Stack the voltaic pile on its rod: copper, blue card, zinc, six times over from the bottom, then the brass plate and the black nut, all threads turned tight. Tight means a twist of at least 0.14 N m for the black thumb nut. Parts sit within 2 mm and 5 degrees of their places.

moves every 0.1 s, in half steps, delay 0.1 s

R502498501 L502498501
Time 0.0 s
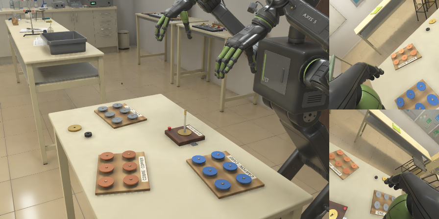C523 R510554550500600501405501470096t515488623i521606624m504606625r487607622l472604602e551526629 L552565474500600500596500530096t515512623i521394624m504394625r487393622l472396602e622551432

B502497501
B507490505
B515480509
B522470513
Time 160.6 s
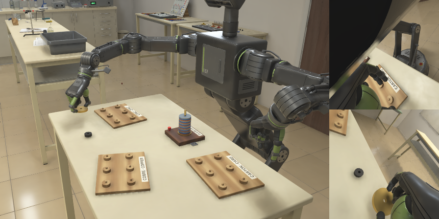C523 R416633560500600501456501410029t516517608i516578607m506545563r490543556l478542551e462578649 L575618451500600500512501401055t515488624i524419625m507418626r491460566l479461559e628580473

R582480484t499514495i503484495
R582478482500498498500
R584478483
R584478483e501478498
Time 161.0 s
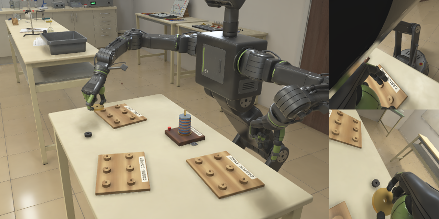C523 R434629556500600501457501410029t515517608i517578608m506545563r490543556l478542551e462574652 L575618451500600500512500401055t515488624i524419625m507418626r491460566l479461559e628579473

R582478484500498500500e501472487
R584480481
R584480481
R584478483501498498500
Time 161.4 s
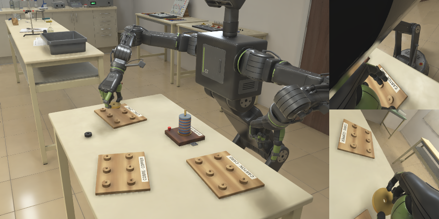C523 R452625552500600501458501409029t515517608i517578608m506545563r490543556l478542551e463570651 L575618451500600500512500401055t515488624i524419625m507418626r491460566l479461559e628580473

R582478484
R582478482500498500500
R584478483
R584480483e503476456
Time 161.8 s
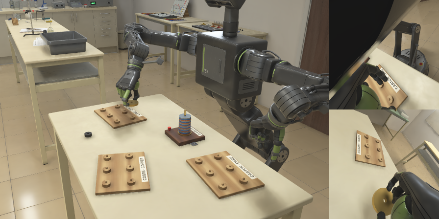C523 R471621548500600502459502409029t515517608i517578608m506545563r490543556l478542551e463566645 L575618451500600500512500401055t515488624i524419625m507418626r491460566l479461559e628580473

R582480482500498498500e506472451
R584480483
R584480483
R584484483502498500500
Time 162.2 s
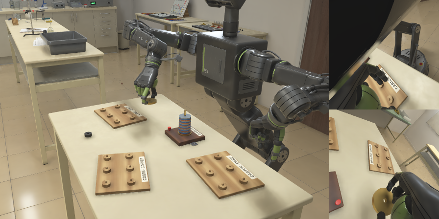C523 R489617544500600502459502409029t515517608i517578608m506545563r490543556l478542551e464561635 L575618451500600500512500401055t515488624i524419625m507418626r491460566l479461559e628579473

R586486483
R586492483500498500500
R584498483
R577500487
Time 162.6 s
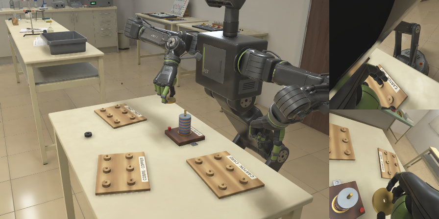C523 R507615540500600503460503408029t515517608i517578608m506545563r490543556l478542551e467557621 L575618451500600500512500401055t515488624i524419625m507418626r491460566l479461559e628579473

R561500489500498500500e525488444
R540500494e521488462
R516498500
R503498503
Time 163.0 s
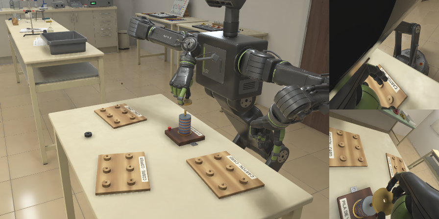C523 R521615537500600503461503408029t515517608i517578608m506545563r490543556l478542551e472554609 L575618451500600500512500401055t515488624i524419625m507418626r491460566l479461559e628579473

hold
hold
hold
hold
hold
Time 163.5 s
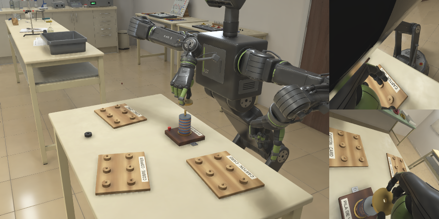C523 R521615538500600503461503408029t515517608i517578608m506545563r490543556l478542551e472554609 L575618451500600500512500401055t515488624i524419625m507418626r491460566l479461559e628579473

hold
R499512502
R500528502
R503532503
R501524504
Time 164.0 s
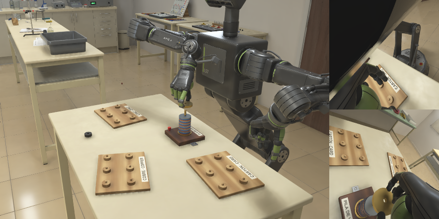C523 R521619537500600503461503408029t515517608i517578608m506545563r490543556l478542551e472557609 L575618451500600500512500401055t515488624i524419625m507418626r491460566l479461559e628579473

R499516502
R498508500
R499502502
R499500504
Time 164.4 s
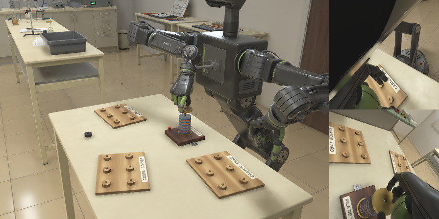C523 R521623537500600503461503408029t515517608i517578608m506545563r490543556l478542551e471559608 L575618451500600500512500401055t515488624i524419625m507418626r491460566l479461559e628579473

R499502504t501514495
R501504504
hold
R502498501
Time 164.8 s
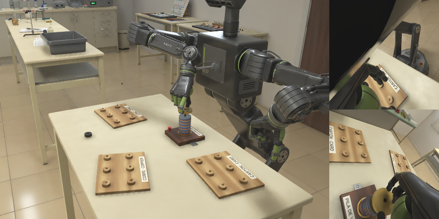C523 R521624538500600503461503408029t516517608i517578608m506545563r490543556l478542551e471560608 L575618451500600500512500401055t515488624i524419625m507418626r491460566l479461559e628579473

hold
hold
R500504502
R499514502
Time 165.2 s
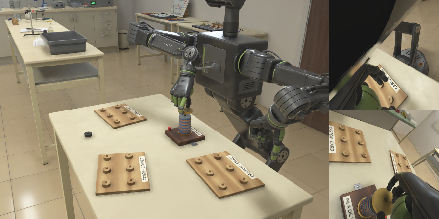C523 R521624537500600503461503408029t516517608i517578608m506545563r490543556l478542551e471560607 L575618451500600500512500401055t515488624i524419625m507418626r491460566l479461559e628579473

R499516502
R500516502t501511497i501488497
R500512502t500504499i500496499
R500506502t500499500i500501500
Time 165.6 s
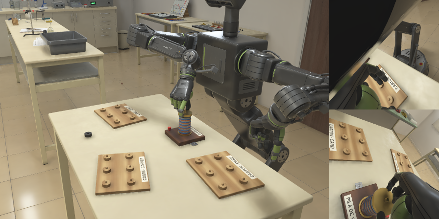C523 R521628537500600503461503408029t516517608i517578608m506545563r490543556l478542551e471562607 L575618451500600500512500401055t515488624i524419625m507418626r491460566l479461559e628579473

Rt500497502i500503504
Rt499495505i500504507
Rt498491511i499505512m500499505r500500503l500498503
Rt499493509i499505508m500498507r500499504l500499503
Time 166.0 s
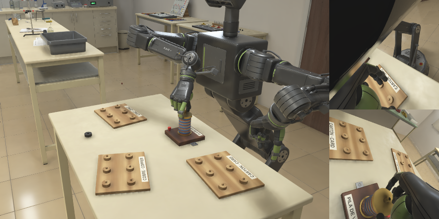C523 R521629537500600503461503408035t515514610i516582612m506545563r490543556l478542551e471563606 L575618451500600500512500401055t515488624i524419625m507418626r491460566l479461559e628579473

Rt500497504i499502503m500498508r500498507l501498506
R501494504m500500506l501499503
R501474504m500501504r499500503l501498503
R499452502r500500502l501499503e506466507
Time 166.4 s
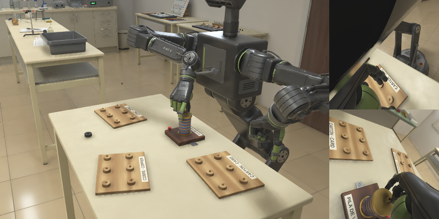C523 R521629537500600503461503408041t515508618i515586619m506543572r490541563l479540556e471563607 L575618451500600500512500401055t515488624i524419625m507418626r491460566l479461559e628579473

R488434503r500500502
R472428503m500500501l500500502
R439452505r500499501
R413482505r500499501
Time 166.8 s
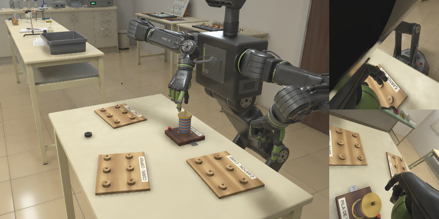C523 R518616537500600503461503408042t515508618i515586619m506544574r490541565l479539559e471555612 L575618451500600500512500401055t515488624i524419625m507418626r491460566l479461559e628579473

R398506505
R396518503498500500500e480522554
R398526505
R400528504
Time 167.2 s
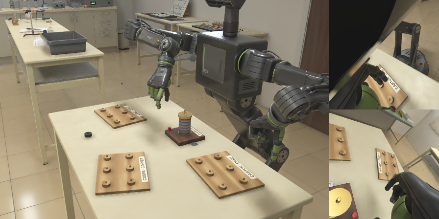C523 R497616537500600503461503408042t515508618i515586619m506544574r490540566l479539559e466559625 L575618451500600500512500401055t515488624i524419625m507418626r491460566l479461559e628579473

R402532506
R401532506
R400532504
R400532504498502500500e495528514
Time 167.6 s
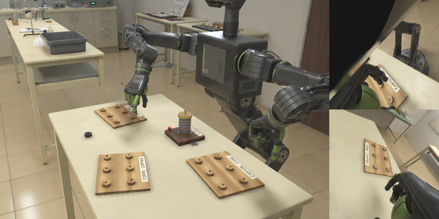C523 R475623537500600502462502408042t515508618i515586619m506544574r490540566l479539559e463567633 L575618451500600500512500401055t515488624i524419625m507418626r491460566l479461559e628580473

R402532506e497524511
R402532506499500502500e497526505
R402532506e498526492
R402532504498500500500
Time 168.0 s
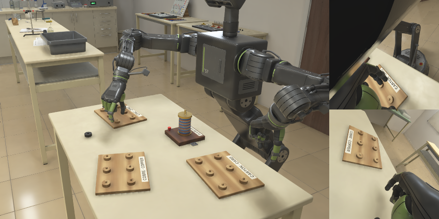C523 R453631537501600502461502408042t515508618i515586619m506544574r490540566l479539559e462573636 L575618451500600500512500401055t515488624i524419625m507418626r491460566l479461559e628579473

R404532503
R408528504
R427524506499500502500
R450516504
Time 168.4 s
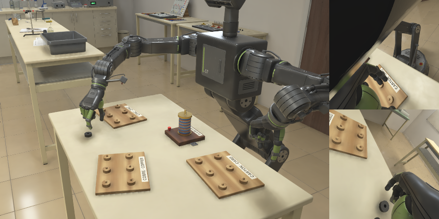C523 R431638537501600501461501408042t515508618i515586619m506544574r490540566l479539559e462580632 L575618451500600500512500401055t515488624i524419625m507418626r491460566l479461559e628580473

R474506504
R493500504
hold
hold
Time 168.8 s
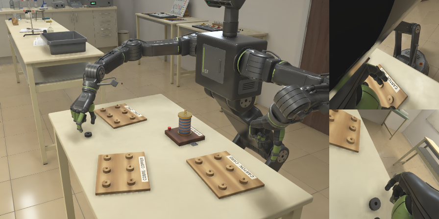C523 R424641537500600500461500408042t515508618i515586619m506544574r490540566l479539559e462583629 L575618451500600500512500401055t515488624i524419625m507418626r491460566l479461559e628580473

hold
Rt501498502i501503502m500500504
Rt502493505i503510506m499504522
Rt502486506i505515506m499527543
Rt496484503i505512503m500552544
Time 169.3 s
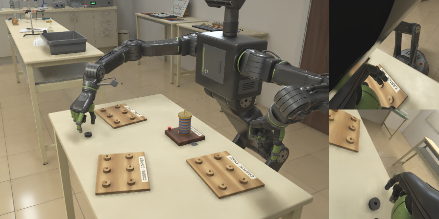C523 R424641537500600500461500408047t516505620i516591622m506543582r490540566l479539559e462583629 L575618451500600500512500401055t515488624i524419625m507418626r491460566l479461559e628580473

Rt498488501i506508500m501555526
Rt501494499i504504499m501533506
Rt502498500m501517500
hold
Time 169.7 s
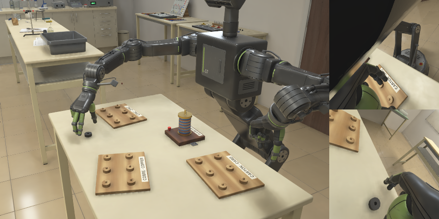C523 R424640537500600500461500408096t514489623i523605625m506599626r490540566l479539559e462583629 L575618451500600500512500401055t515488624i524419625m507418626r491460566l479461559e628580473

Rm500504500
hold
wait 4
Rt500514501i500487501m500490500
Rt500516501i500484501m500488500
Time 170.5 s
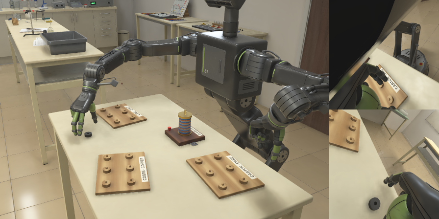C523 R424640537500600500461500408096t515488623i524605624m506606625r490540566l479539559e462583629 L575618451500600500512500401055t515488624i524419625m507418626r491460566l479461559e628580473

Rt500514500i500487500m500488500
Rt499512500i500488500m500488500
Rt500513500i500487500m500488500
Rt500507500i500494500m500488500
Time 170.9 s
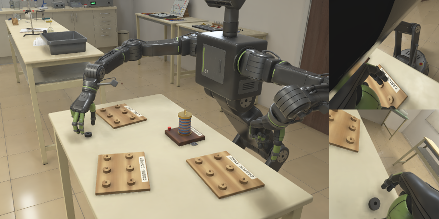C523 R424640537500600500461500408064t515508624i524585625m506589625r490540566l479539559e462583629 L575618451500600500512500401055t515488624i524419625m507418626r491460566l479461559e628580473

Rt500505500i500495500m500495500
Rt500503500m500495500
Rm500498500
Rt500501500m500498500
Rt500506500i500496500m500497500r500500499
Rt500501500i500499500m500498500r500501500
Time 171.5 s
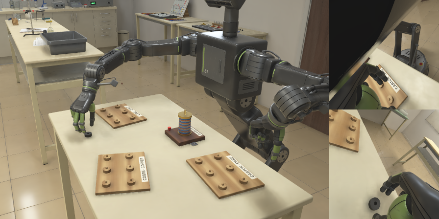C523 R424640537500600500461500408048t515516624i524578625m506579625r490540566l479539559e462583629 L575618451500600500512500401055t515488624i524419625m507418626r491460566l479461559e628580473

hold
Ri500502500r500500501
hold
Rt500499500
hold
R502502501
R504516499
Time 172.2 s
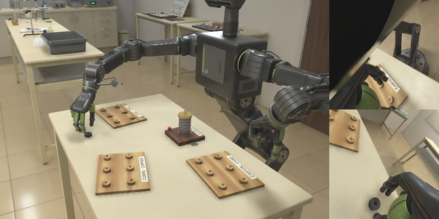C523 R424640537500600500461500408046t515517624i524577625m506577625r490540566l479539559e462583629 L575618451500600500512500401055t515488624i524419625m507418626r491460566l479461559e628580473

R506526499
R504530501
R502524501t500510500i500491500m500491500e503508497
R502512501t500512500i500488500m500488500e500498494
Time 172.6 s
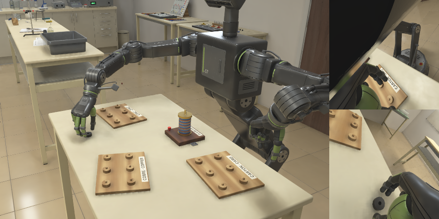C523 R425646537500600500461500408046t515516624i524577625m506577625r490540566l479539559e463586629 L575618451500600500512500401055t515488624i524419625m507418626r491460566l479461559e628580473

R503504503t500512500i500488500m500488500e499500494
Rt500502500i500498500m500499500r500500499
Rt501506498i499498499m500497498r500500498l500501499
R499498502t501512496i499496498m500495497r500500497l501500497
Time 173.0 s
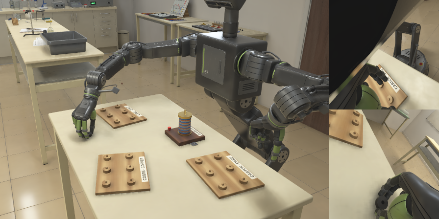C523 R425648537500600500461500408025t515527625i524566626m506567626r490540566l479539559e463586628 L575618451500600500512500401055t515488624i524419625m507418626r491460566l479461559e628580473

Rt501511497r500500497l501501497
Rt500507499i500496499m500496499r500500497
R502490501t500506499r500500497l501500498
R503476503r500500497l500500498
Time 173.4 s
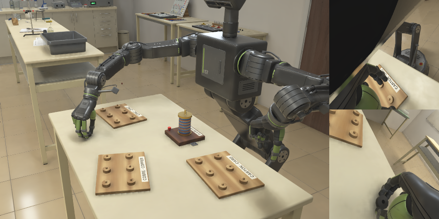C523 R425648537500600500461500408022t516529624i524566625m506566625r490540563l479540556e463586628 L575618451500600500512500401055t515488624i524419625m507418626r491460566l479461559e628580473

R507460502t500508498m500495499r500500497l500500498
R519454501500494500500
R538452503500486500500r500501497l500501498
R565456503500478500500
